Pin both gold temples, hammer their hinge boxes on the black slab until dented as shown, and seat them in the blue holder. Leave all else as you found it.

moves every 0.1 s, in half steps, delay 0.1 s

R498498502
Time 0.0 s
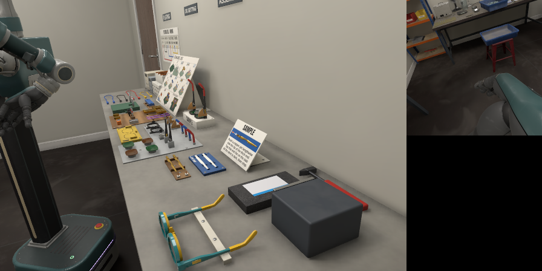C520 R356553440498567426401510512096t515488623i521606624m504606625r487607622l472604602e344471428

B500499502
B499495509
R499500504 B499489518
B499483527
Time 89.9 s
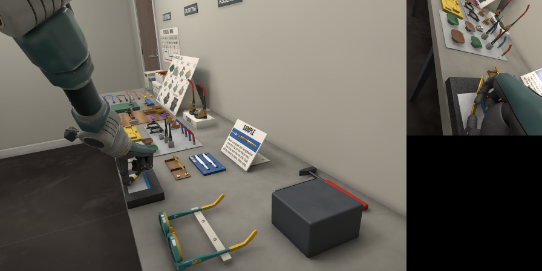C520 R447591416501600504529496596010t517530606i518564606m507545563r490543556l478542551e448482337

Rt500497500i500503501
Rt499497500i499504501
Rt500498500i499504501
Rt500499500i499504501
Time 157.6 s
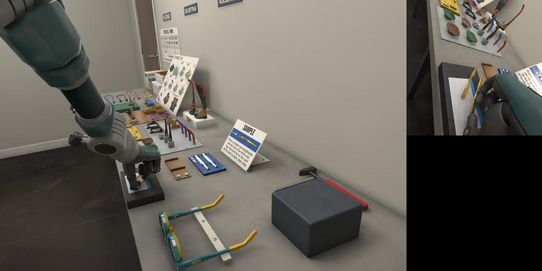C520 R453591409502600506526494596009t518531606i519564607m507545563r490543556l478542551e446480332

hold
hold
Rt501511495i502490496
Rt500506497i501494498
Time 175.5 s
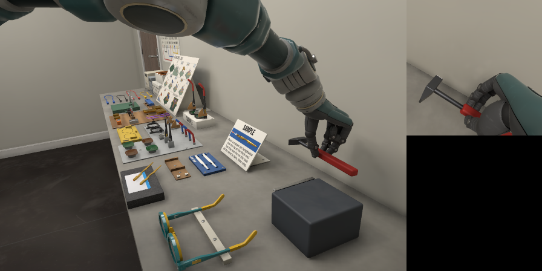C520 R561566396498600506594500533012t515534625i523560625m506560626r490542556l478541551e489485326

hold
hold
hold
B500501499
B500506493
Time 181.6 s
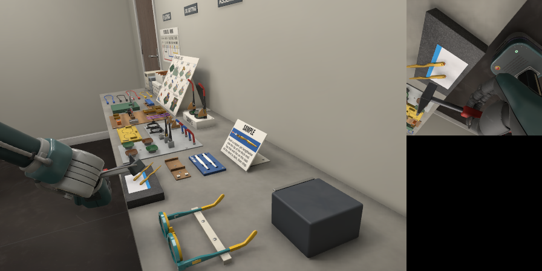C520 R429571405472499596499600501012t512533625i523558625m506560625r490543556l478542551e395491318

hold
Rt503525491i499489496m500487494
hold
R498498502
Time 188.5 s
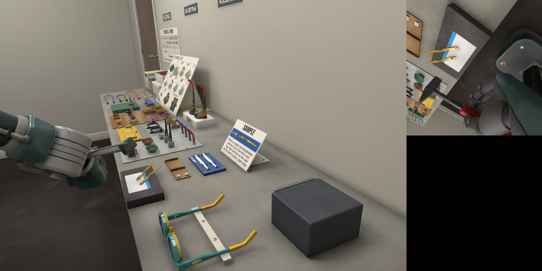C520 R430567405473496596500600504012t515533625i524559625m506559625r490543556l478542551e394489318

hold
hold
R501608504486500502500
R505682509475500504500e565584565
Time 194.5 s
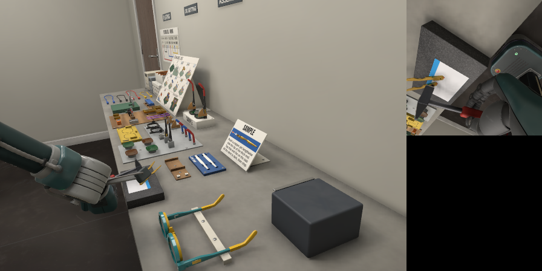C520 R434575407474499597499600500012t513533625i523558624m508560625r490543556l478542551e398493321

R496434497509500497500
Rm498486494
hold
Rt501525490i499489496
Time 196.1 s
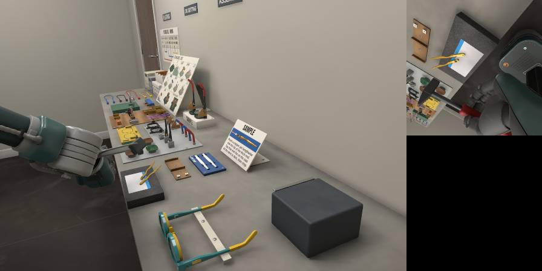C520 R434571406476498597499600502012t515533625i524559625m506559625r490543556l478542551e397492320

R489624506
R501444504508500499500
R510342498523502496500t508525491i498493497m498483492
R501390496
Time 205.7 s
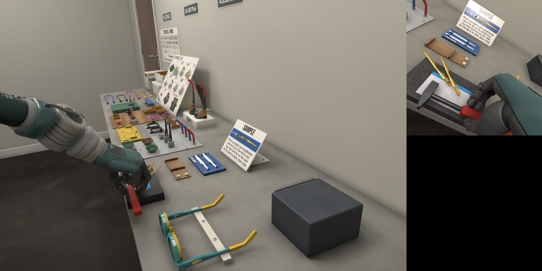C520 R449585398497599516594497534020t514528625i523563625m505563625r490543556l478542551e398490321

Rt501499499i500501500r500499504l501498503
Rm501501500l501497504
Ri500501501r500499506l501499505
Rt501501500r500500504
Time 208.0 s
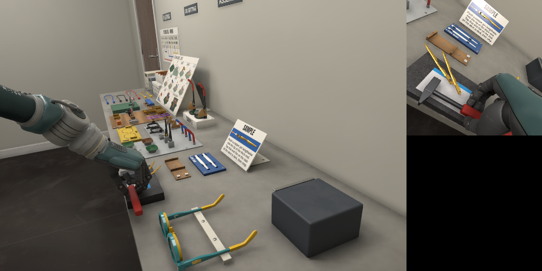C520 R450586398498600506593500536016t515530625i523560625m506561626r490540566l478539559e401490323

Rm500496500
Rt501511498i499496499m499496498r500500499l501500499
Rt502520493i498491497m499492495r500500497l501500497
Rt502526491i498488496m499488494
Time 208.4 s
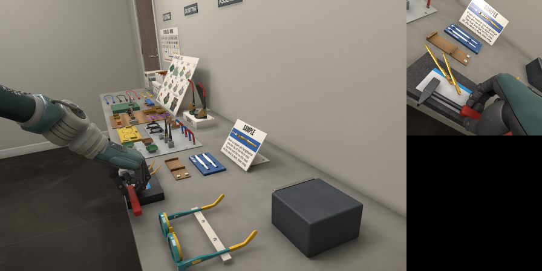C520 R449586398498600506593500536013t515532624i523559625m506559626r490540564l479539558e401490323

Rt502523491r500500497l501500497
Rr500500497
Rt502523491l500500498
Rr500500497l500500498
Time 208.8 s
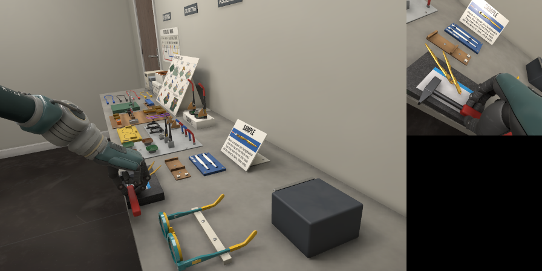C520 R449586398498600506593500536012t515533624i524559625m506559625r490540560l479539554e401490323

hold
Rr500501497l500501498
R498496502
R498490502
R498474502r500501499l500501499
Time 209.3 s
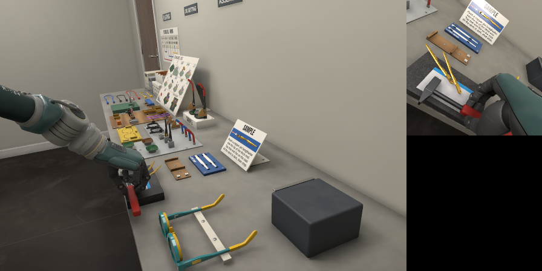C520 R449585398498600506593500536012t515533624i524559625m506559626r490541557l479540552e401490323

R496460499
R498454502
R498460502i498488496r499501499l500501499
R500474502
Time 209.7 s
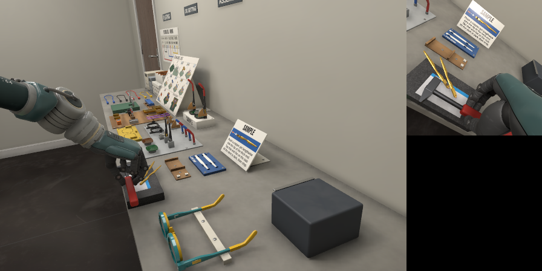C520 R449577397498600506594500535012t515533624i524559625m506559626r490542557l478542551e398487320

R498490502
hold
hold
R496494501497508508500
R493488505495518517500
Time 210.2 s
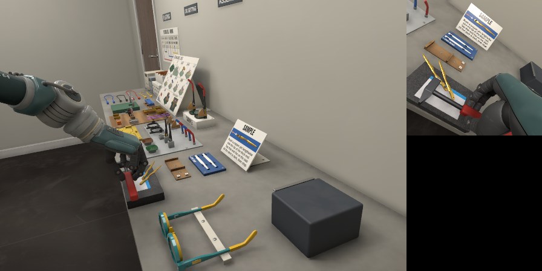C520 R449576397497600506594501535012t515533624i524559625m506559626r490542556l478542551e398487320

R493482509494526525500
R493478509493532531500
R493476509492534535500
R491478509492536535500
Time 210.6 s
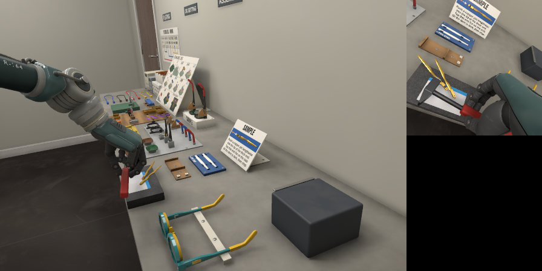C520 R448573399479598504597520515012t515533624i524559625m506559626r490542556l478542551e403486324

R489480508494536536500
R489484506498536536500e523494520
R489490504503534535500e518492515
R489496504505534535500t501522492i498488495r500501500
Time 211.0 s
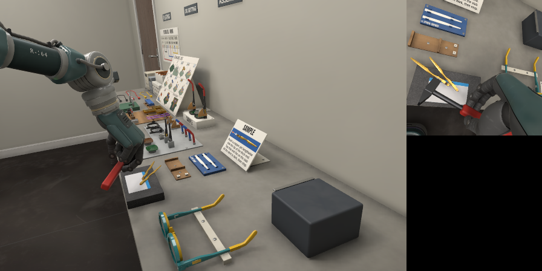C520 R445569400456589511589545490012t515533624i524559625m506559626r490542556l478542551e408485328

R489498504507536535500
R489498504509536534500
R488500502509536534500
R487502504513536532500
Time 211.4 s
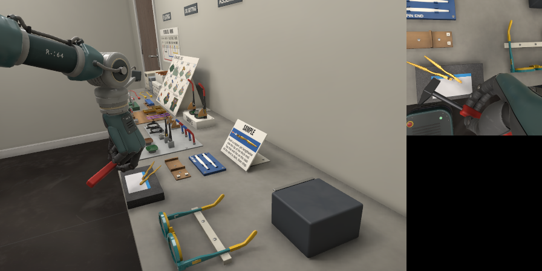C520 R443568402440575529569566472012t515533624i524558625m506559626r490543556l478542551e409486329

R487504504517536531500
R486506502520536529500
R486506502520536527500
R486506502520536527500
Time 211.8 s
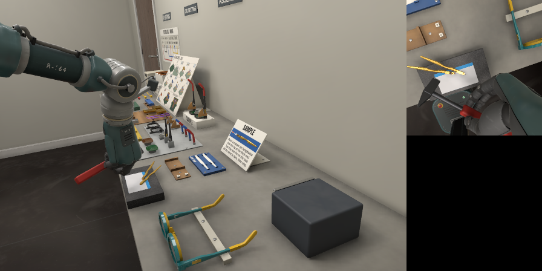C520 R440569403436555554544583467012t515533624i524558625m506559626r490543556l478542551e407488328

R485508504522534528500
R483512503525534524500
R481518503529536523500
R481522505531536519500
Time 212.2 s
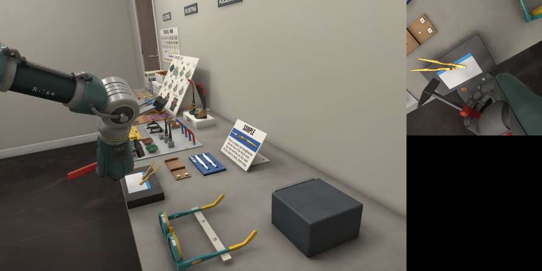C520 R438571404445532577519595474012t514533624i524558625m506560626r490543556l478542551e403491325

R481524505531536519500
R483522505530536517500
R485518504524530514500
R487514504519522511500
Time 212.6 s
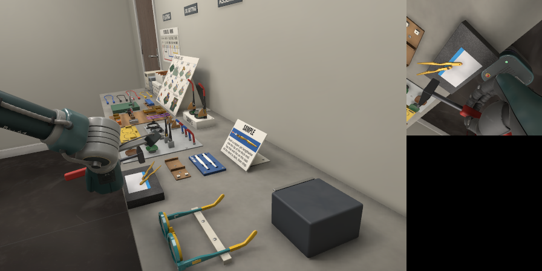C520 R435575406464507593502600493012t514533624i524558625m506560626r490543556l478542551e399494322

R491506503511512506500
R495500503504506503500
hold
Rt503522492m499487494
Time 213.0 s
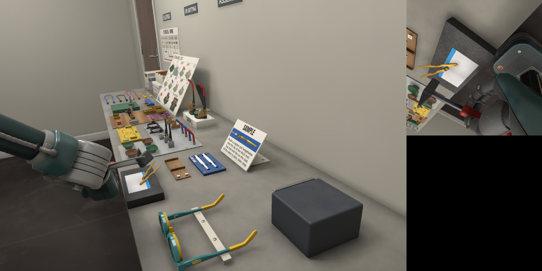C520 R434576406472500596498600500012t514533624i524558625m506560626r490543556l478542551e399495322

R496500501
R496506501498498500500
R497512504496498499500
R497520506496498499500
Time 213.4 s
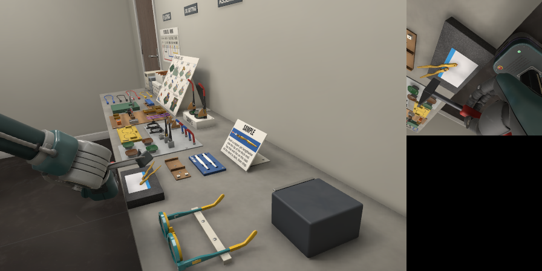C520 R434577406471501596498600499012t515533624i524558625m506559626r490543556l478542551e399496323

R497524508496498501500
R495522505e512508512
R495516503498500500500
R498514502
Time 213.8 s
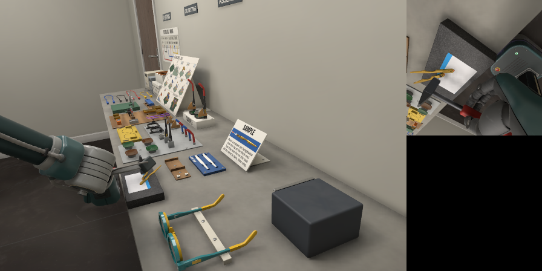C520 R434582407470503595497600496012t515533624i524558625m506559626r490543556l478542551e401498325

R498514500
R500510500
R498506502
hold
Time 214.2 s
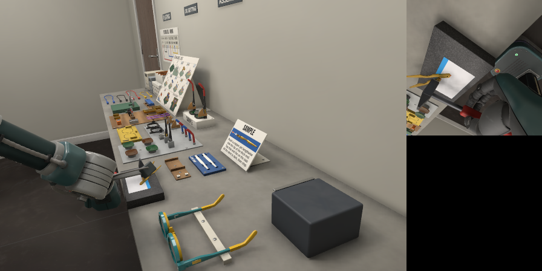C520 R434585407471503596498600496012t514532624i524558625m506560626r490543556l478542551e402499326

hold
hold
R498500500
R496502499t505523492i497488496
R494502501
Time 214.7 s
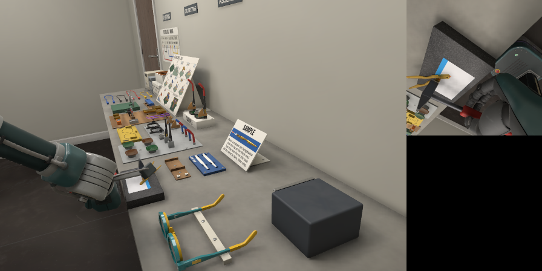C520 R434585407471503596498600496012t513532624i524558625m506560626r490543556l478542551e402499326

R490500500
R486498498
R486498498
R486498498
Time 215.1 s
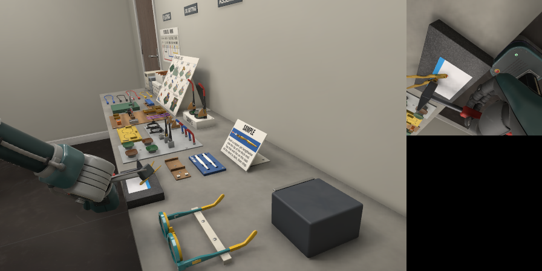C520 R432585407471503596498600496012t513532624i523557625m506559626r490543556l478542551e401499325

R486498498
R488498498
R490494498
R492486501
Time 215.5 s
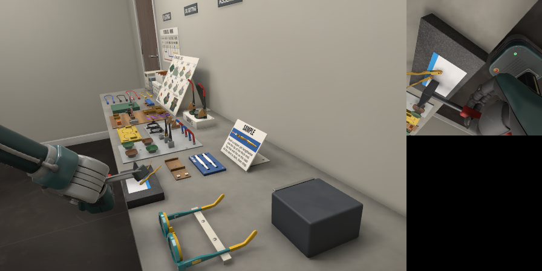C520 R430585406471503596498600496012t514532624i523558625m505559626r490543556l478542551e400498324

R494476501
R498462502
R498452502
R498452502
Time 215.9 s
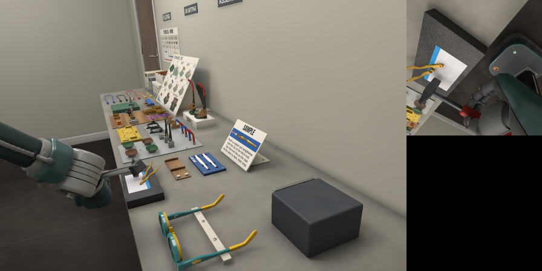C520 R430579406471503596498600496012t515532624i523558625m505559625r490543556l478542551e398494321

R498460502
R498476502
hold
hold
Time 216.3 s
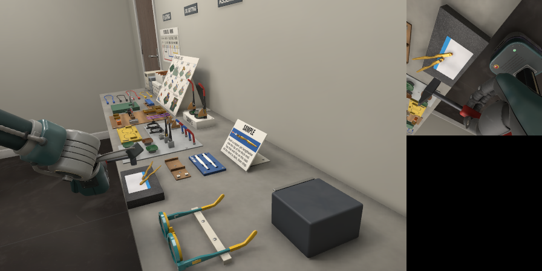C520 R429573406471503596498600496012t515532624i523558625m505558625r490543556l478542551e396492320

hold
R518476475510502498500
R534458453519502497500
R527466460517502497500
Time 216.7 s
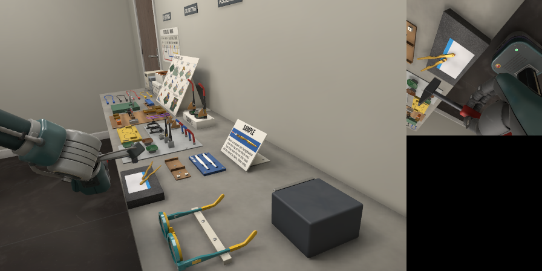C520 R433569401472497596499600502012t515532624i523558625m505558625r490543556l478542551e394490318

R508486487
hold
Rt502523492i499488495m500489495
hold
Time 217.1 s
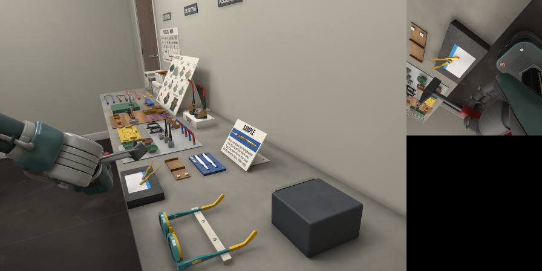C520 R435567399472494596500600506012t515532624i523558625m506559626r490543556l478542551e394490318

hold
R497610504481502503500e539544534
R497686506469504505500
R497556504490502502500
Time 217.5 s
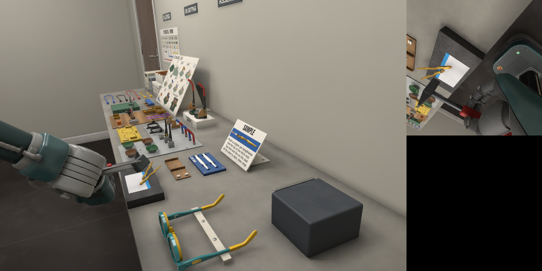C520 R435587400473504596498600496012t513532624i524557625m506560626r490543556l478542551e400498324

R497370495519502497500m500487494
R493346493521500495500t508523492m499485493
R488432496m499487493
R497488504
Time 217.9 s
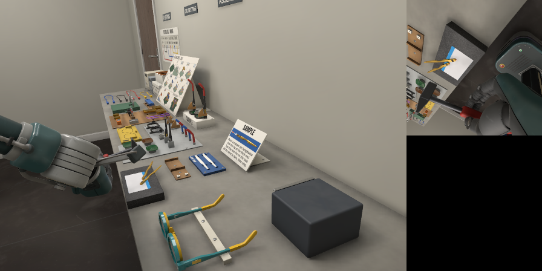C520 R434567399473495596499600505012t514532624i524557625m507559626r490543556l478542551e393490317

hold
R501500504
R500512510498500500500
R505526521494500499500
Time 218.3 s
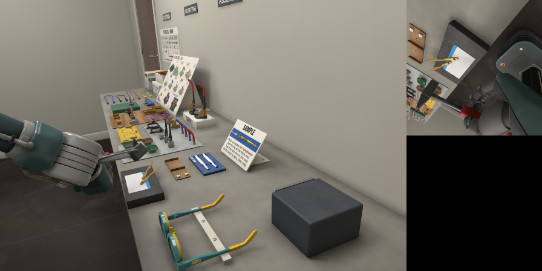C520 R435568400473495596499600505012t515532625i524557625m507559625r490543556l478542551e394490318

R511542536490500500500t504524491m499489495
R516550543488500502500
R513546536490500500500e535524532
R506536523494500501500
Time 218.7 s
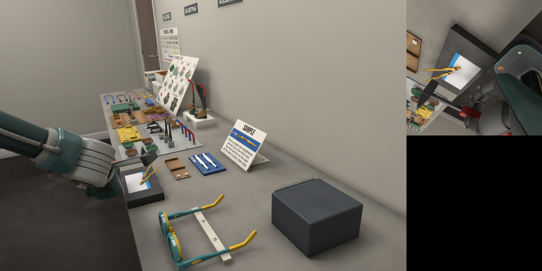C520 R438578407473502596498600498012t515532624i524558625m507559625r490543556l478542551e401496324

R502522512
R497514504498500500500
hold
hold
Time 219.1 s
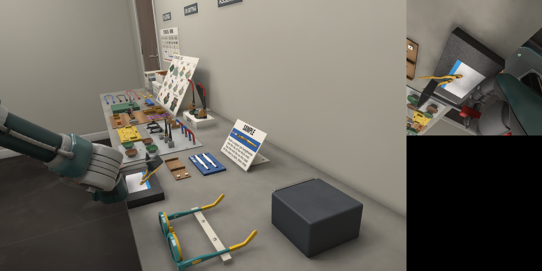C520 R439581409473503596498600496012t515532624i524557625m507559625r490543556l478542551e403498326

hold
R496506499
R494510499
R494514499
R492518497
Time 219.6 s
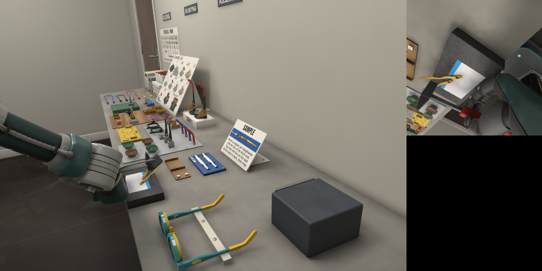C520 R439582409473504596499600496012t514531625i524556625m507559625r490543556l478542551e403498326

R490522496t504525490i498492496
R490526496
R490528496e497524506
R491528494e495528505
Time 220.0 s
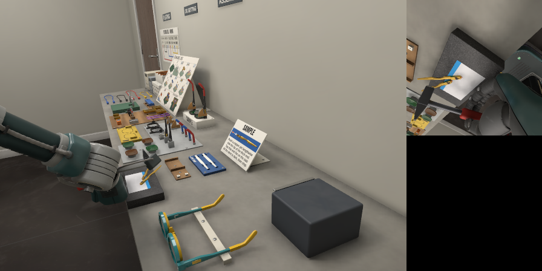C520 R438582409473506596502600494011t511529624i523553624m507558625r490543556l478542551e403498326

R491530494
hold
R491530494
hold
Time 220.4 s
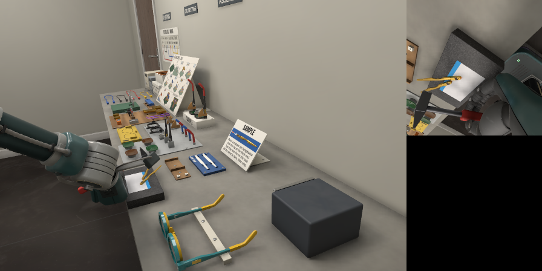C520 R438583409474508596503600492011t510528624i523551624m507557625r490543556l478542551e402499326

hold
R491522494
R491514494
R491502494
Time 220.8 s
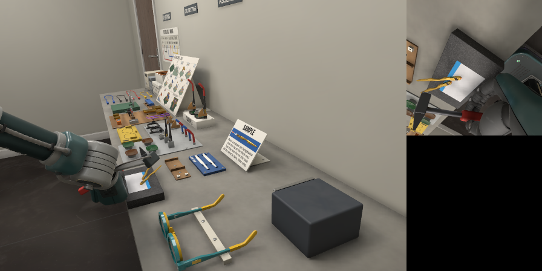C520 R438583409474508596503600492011t510528624i523551624m507557625r490543556l478542551e402499326

R489490494
R483478493
R477468492t504525492i498491496m499489494
R477464494t502522492i498488495m499488494
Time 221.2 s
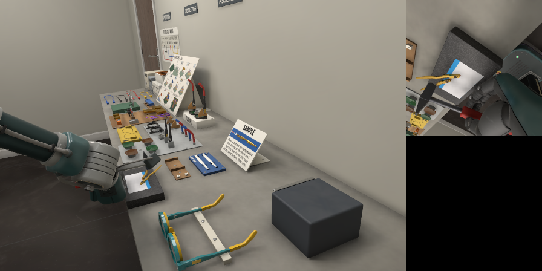C520 R437580408473505596499600495012t514532624i524557625m507559625r490543556l478542551e400496323

R482472497
R490484498
hold
hold
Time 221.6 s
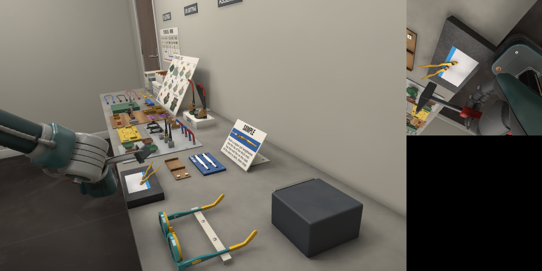C520 R434575407473503596498600496012t513532624i524557625m507559625r490543556l478542551e398494321

Rt501522493
R498498502
R500490502496496497500
R502482502493492495500
